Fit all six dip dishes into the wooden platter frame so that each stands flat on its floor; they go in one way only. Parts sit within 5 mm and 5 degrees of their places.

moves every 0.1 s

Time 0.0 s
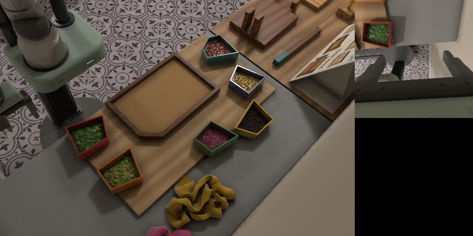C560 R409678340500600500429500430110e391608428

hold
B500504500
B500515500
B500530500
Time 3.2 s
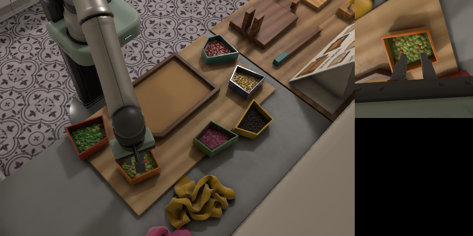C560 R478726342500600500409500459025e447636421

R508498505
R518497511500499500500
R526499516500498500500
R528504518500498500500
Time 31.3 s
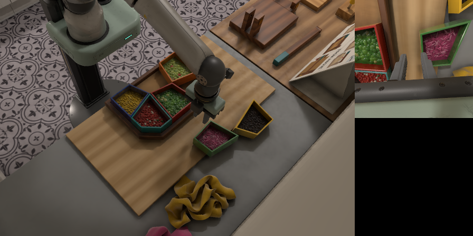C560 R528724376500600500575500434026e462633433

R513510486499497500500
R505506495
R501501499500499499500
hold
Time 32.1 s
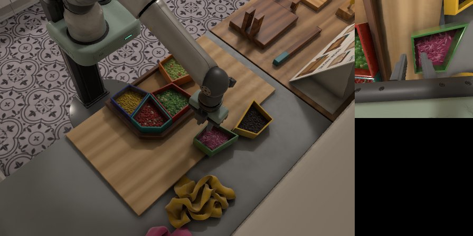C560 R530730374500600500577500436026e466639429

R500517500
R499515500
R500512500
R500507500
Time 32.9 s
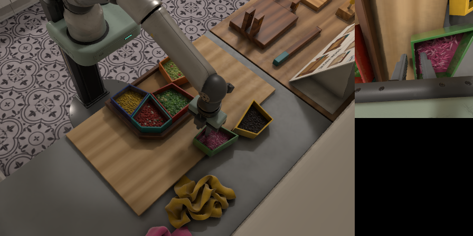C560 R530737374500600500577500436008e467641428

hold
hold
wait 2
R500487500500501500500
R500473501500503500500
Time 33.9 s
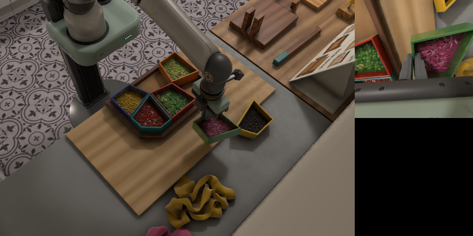C560 R530719378500600499555500417004e465634435

R503496518500534499500
R503498518500534500500
R504499516500534500500
R504499515500535499500
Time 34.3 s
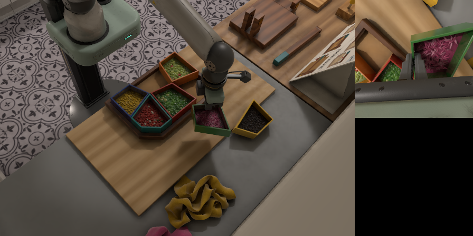C560 R532718386500600500505500400004e467630442

R503499515499535500500
R503498514499534500500
R504499513500534500500
R503499512500534500500
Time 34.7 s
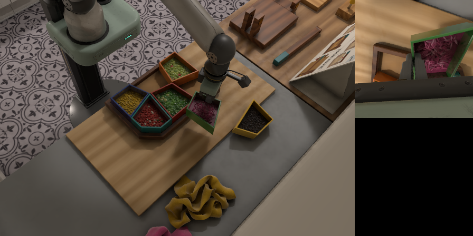C560 R534718392500600500453500412004e469628448

R503499512499534500500
R502499511499535500500
R501499510500535500500
R500499510500534500500
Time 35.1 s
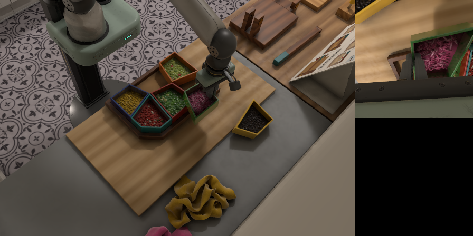C560 R535719397500600500414500448004e471627453

R499498510499534500500
R499499509499534501500
R498499508500534501500
R497499509500534500500
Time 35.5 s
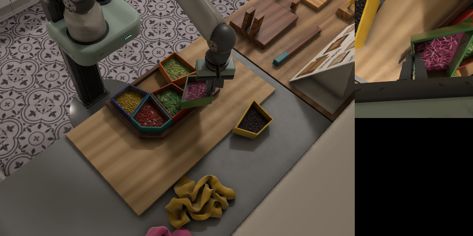C560 R534718401500600500400500499004e473626458

R496499509500534500500
R496499509500535501500
R495499509500534501500
R494499509500531500500
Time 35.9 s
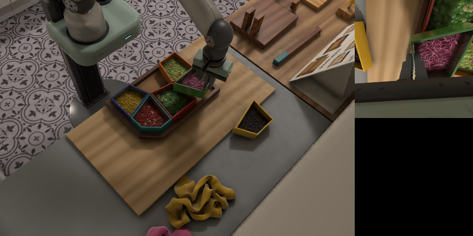C560 R533719405500600500413500550004e473624463

R495502507500524500500
R496506505500516501500
R498505503500508501500
hold
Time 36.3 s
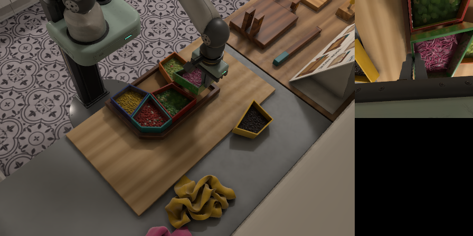C560 R531720408500600500429500571004e473624466

hold
R500503499501500500500
R500508499
R499511499
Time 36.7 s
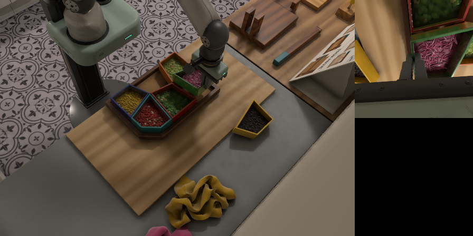C560 R531722407500600500430500571004e474624465

R500512500
R500514500
R500517500
R500518501
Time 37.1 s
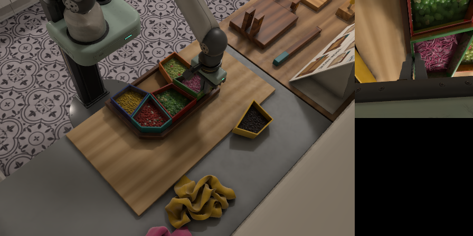C560 R531729407500600500430500571004e476627464

R500515501
R499508500
hold
hold
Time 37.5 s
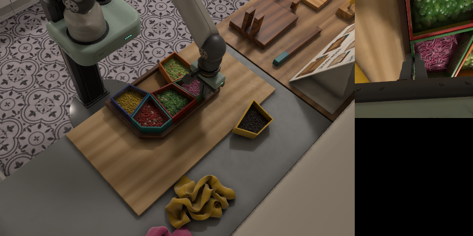C560 R531734407500600500430500571004e478628463

hold
R500500500500500500522
hold
hold
hold
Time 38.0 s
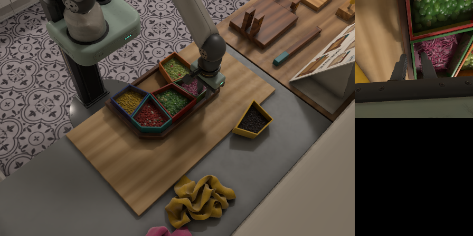C560 R531734407500600500430500571026e478628463

R500495500
R500485500
R508476496500499500500
R523473488500496500500
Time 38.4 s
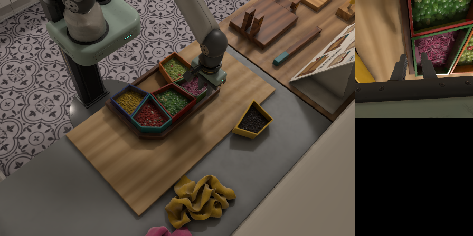C560 R532728407500600500429500571026e476627464

R537480481500493500500
R545491476500492500500
R548499474500491500500
R549502474500491500500
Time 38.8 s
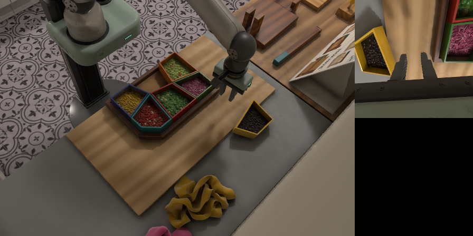C560 R548722398500600500422500563026e486639455

R542505479500492500500
R530510485500494499500
R517510491500497499500
R507505496
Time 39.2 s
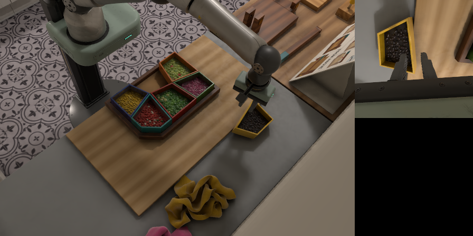C560 R564725389500600501416499554026e495657446

hold
hold
hold
R500508500
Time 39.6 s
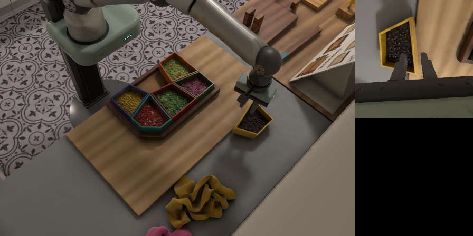C560 R565726389500600501416500554026e495657445

R499516500
R500519500
R500516500
R500515500
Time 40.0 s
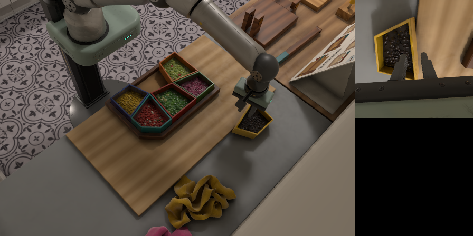C560 R565733389500600500416500554026e496659445

R500513500
R500507500
hold
hold
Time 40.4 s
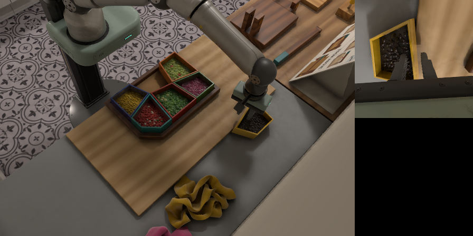C560 R564736389500600501416500554026e496660445

R500500500499499500474
hold
R500500500500500500500
hold
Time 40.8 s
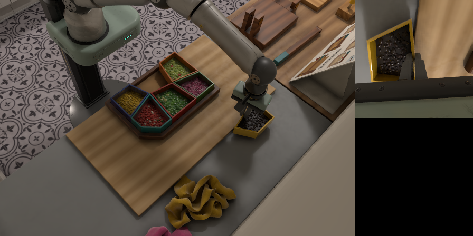C560 R564736389500600500416500554004e496660445

hold
hold
R500488500
R497475501
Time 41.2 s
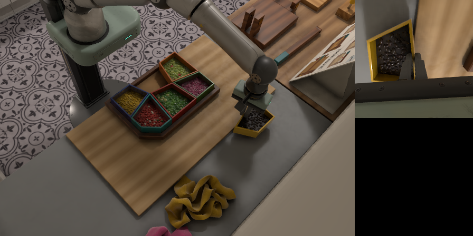C560 R564733389499600500416499554004e496659445

R486463506499501499500
R473460512499502500500e481456522
R459468517500503500500e474449528
R449483520500504500500
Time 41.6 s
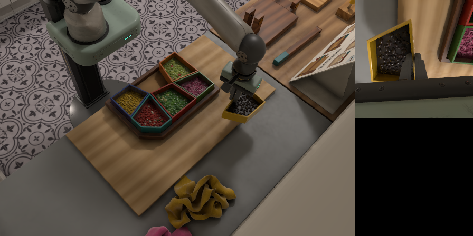C560 R553720394500600500417500556004e488642454

R445493522499505500500
R444497523499504501500
R444499523500504501500
R444499522500504501500
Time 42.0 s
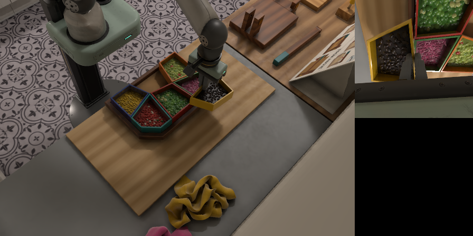C560 R526719406499600499422500562004e472623465

R444499523499504501500
R444498523499505501500
R444498523499505500500
R445499522499504500500
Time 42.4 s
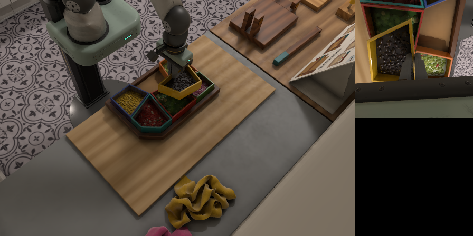C560 R501719417498600497426501567004e453612473

R446499522500504501500
R450499520500504501500
R463503516499503500500
R476506510
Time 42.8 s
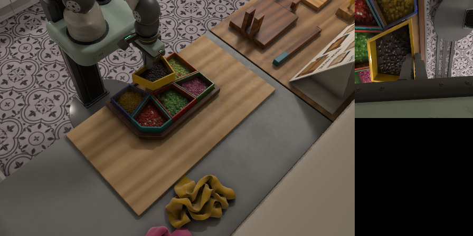C560 R482720425498600497429501571004e434607478

R489504504
hold
hold
hold
hold
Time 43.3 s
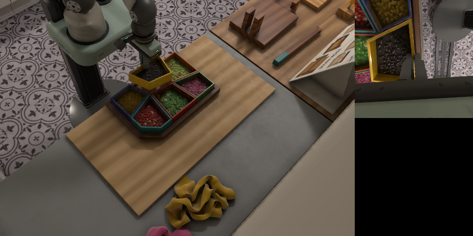C560 R480721426497600497430500571004e432606478

R500503499
R499507499
R499510499500501499500
R500512500
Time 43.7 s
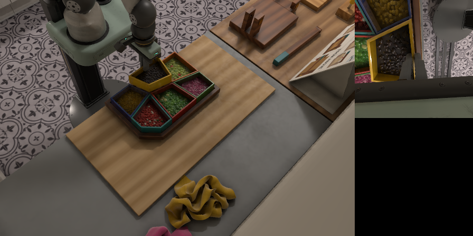C560 R480724425498600497430500571004e434607478

R501515500
R500517500
R499517500
R500515500
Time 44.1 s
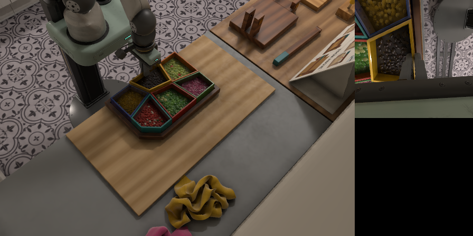C560 R480731425498600497430500572004e441608476

R500508500
hold
hold
hold
R500501500500500500522
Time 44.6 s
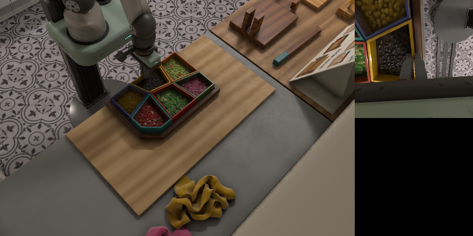C560 R480734425498600497430501572004e443609475

hold
hold
hold
R500493500
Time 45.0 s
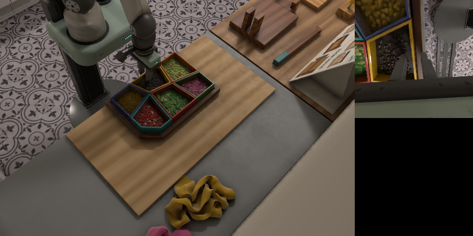C560 R480734425498600497430501572026e443609475

R500482500
R500469500
R501457500
R500451500500500500540
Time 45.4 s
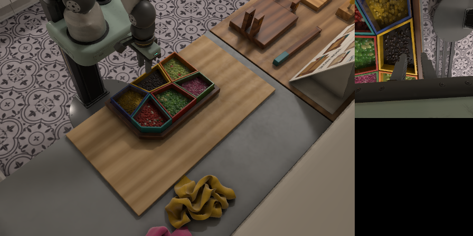C560 R480721425498600497430501572026e432606478

R500449500500500500540
R500454500500500501540
R500465500500500501540
R500478500501500500536
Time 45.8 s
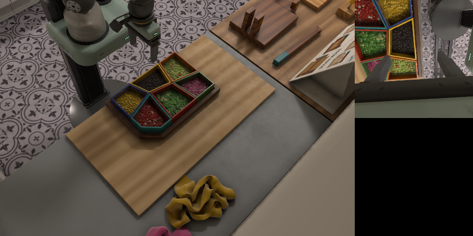C560 R480701425498600497430501571104e419605481

R500491500501500500500
hold
hold
hold
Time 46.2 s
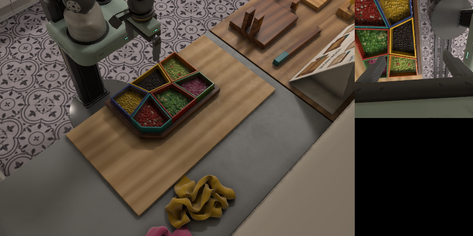C560 R480699425498600498430500571110e418605481

hold
hold
hold
hold
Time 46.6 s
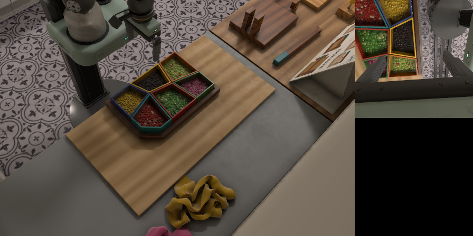C560 R480699425498600498430500571110e418605481

hold
hold
hold
hold
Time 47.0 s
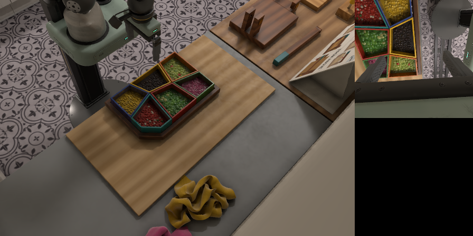C560 R480699425498600498430500571110e418605481

done
